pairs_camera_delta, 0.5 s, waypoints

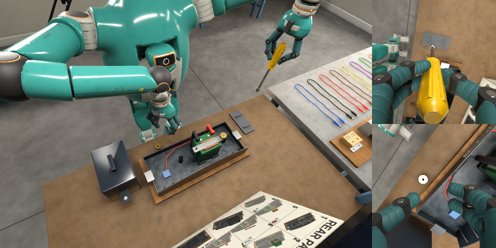R -82 12 692, -3 56 83, 94 30 -16, 35, tips 0 -27 145, 12 25 146, -12 26 147. L 308 -225 627, -6 55 83, 61 68 -40, 13, tips 0 16 145, 12 -12 145, -12 -16 146. Base. Camera 742, 6 -55 -83

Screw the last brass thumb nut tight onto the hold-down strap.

R: position x=-44 y=+47 z=+75 rotation rx=+2.8 ry=-26.0 rz=-38.6 grip=+1 thumb thumb_x=+0 thumb_y=+0 thumb_z=+1 index index_x=+0 index_y=+0 index_z=+0 middle middle_x=+0 middle_y=+0 middle_z=+0 | L: position x=+0 y=-1 z=-1 rotation rx=+0.0 ry=+0.0 rz=+0.0 grip=-13 thumb thumb_x=+0 thumb_y=-21 thumb_z=-10 index index_x=+0 index_y=+10 index_z=-4 middle middle_x=+0 middle_y=+20 middle_z=-9 | base forward=+0 left=+0 turn_left=+0.0
